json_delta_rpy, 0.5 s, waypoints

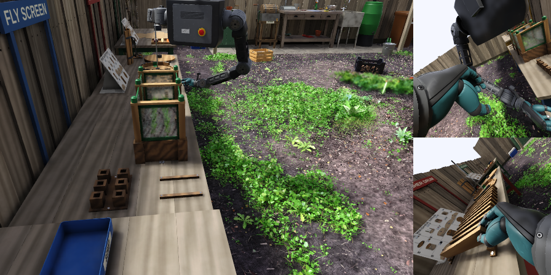R 236 218 768, -36 92 -14, 93 35 -9, 5, tips 12 37 124, 23 56 125, 5 58 125, -10 43 56. L 378 75 1036, -30 -15 -94, 68 66 -32, 41, tips 15 -19 124, 24 -74 125, 6 -75 125, -10 -41 66. Base. Camera -1874 -604 1481, 85 24 -47, 28 -96 2

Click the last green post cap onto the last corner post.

{"right": {"position": {"x": -0.1, "y": 0.8, "z": -10.5}, "rotation": {"roll": 0.4, "pitch": 0.0, "yaw": 0.2}, "grip": 0.00, "thumb": {"thumb_x": 12.0, "thumb_y": 45.0, "thumb_z": -29.0}, "index": {"index_x": -5.0, "index_y": -26.0, "index_z": -15.0}, "middle": {"middle_x": 0.0, "middle_y": -22.0, "middle_z": -13.0}, "ring": {"ring_x": 0.0, "ring_y": 0.0, "ring_z": -0.1}}, "left": {"position": {"x": 0.1, "y": 0.2, "z": 0.1}, "grip": 0.43, "thumb": {"thumb_x": -0.1, "thumb_y": -0.1, "thumb_z": 0.0}, "index": {"index_x": 0.1, "index_y": -0.7, "index_z": 0.0}, "middle": {"middle_x": 0.0, "middle_y": -0.5, "middle_z": -0.4}, "ring": {"ring_x": 0.0, "ring_y": -0.1, "ring_z": 0.0}}}
